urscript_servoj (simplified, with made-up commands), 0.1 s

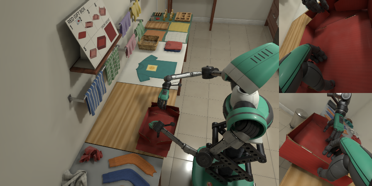R joints 58 41 -54 81 104 -68 -65, 527 -114 75, 2 21 -98, 6 98 21, 38, tips 15 19 124, 21 71 125, 4 73 125, -12 71 122, -28 72 109. L joints 40 22 -30 83 57 -74 -40, 550 94 17, 1 0 -100, -44 90 0, 61, tips 14 -6 124, 20 -81 125, 4 -84 125, -12 -85 122, -27 -83 111. Torso joints 255. Base. Camera 359 1027 1303, 22 -70 -68, -96 -26 -6
right: servoj([1.0039, 0.7229, -0.9353, 1.4110, 1.8174, -1.1800, -1.1287])
right: rq_move(154)
right: set_thumb([0.015, 0.019, 0.124])
right: set_index([0.021, 0.071, 0.125])
right: set_middle([0.004, 0.073, 0.125])
right: set_ring([-0.012, 0.071, 0.122])
right: set_little([-0.028, 0.072, 0.109])
left: servoj([0.6975, 0.3821, -0.5162, 1.4513, 0.9934, -1.2925, -0.6975])
left: rq_move(92)
left: set_thumb([0.014, -0.006, 0.124])
left: set_index([0.020, -0.081, 0.125])
left: set_middle([0.004, -0.084, 0.125])
left: set_ring([-0.012, -0.085, 0.122])
left: set_little([-0.027, -0.083, 0.111])
set_torso([0.255])
set_base([0.000, 0.000, 0.0000])

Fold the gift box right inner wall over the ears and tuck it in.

right: servoj([1.0122, 0.7379, -0.9284, 1.3984, 1.8933, -1.1824, -1.1624])
right: rq_move(141)
right: set_thumb([0.015, 0.018, 0.124])
right: set_index([0.021, 0.076, 0.125])
right: set_middle([0.004, 0.076, 0.125])
right: set_ring([-0.012, 0.077, 0.122])
right: set_little([-0.028, 0.078, 0.109])
left: servoj([0.6863, 0.3741, -0.5243, 1.4219, 0.9918, -1.2739, -0.7172])
left: rq_move(103)
left: set_thumb([0.015, -0.012, 0.124])
left: set_index([0.021, -0.085, 0.126])
left: set_middle([0.004, -0.085, 0.126])
left: set_little([-0.027, -0.087, 0.109])
set_base([0.000, 0.000, -0.0001])
